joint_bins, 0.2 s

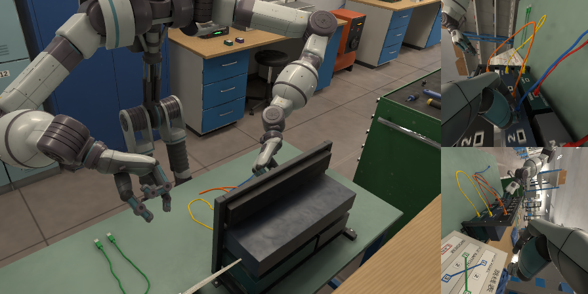R joints 22 58 -2 107 93 -57 -93, 669 -400 1127, 77 3 -64, 0 100 5, 13, tips 21 35 153, 23 81 155, 9 54 93. L joints 91 46 -121 113 -18 -27 40, 651 62 931, 78 -1 -63, -3 100 -5, 0, tips 22 -45 153, 25 -72 154, 9 -55 79. Torso joints 563. Base. Camera 1205 -675 1710, -63 54 -57, 63 78 4

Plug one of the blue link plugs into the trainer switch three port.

127 128 129 129 128 128 128 27 128 128 128 128 128 128 128 128 128 128 129 128 132 128 126 127 0 128 128 128 128 128 128 128 128 128 128 128 128 128
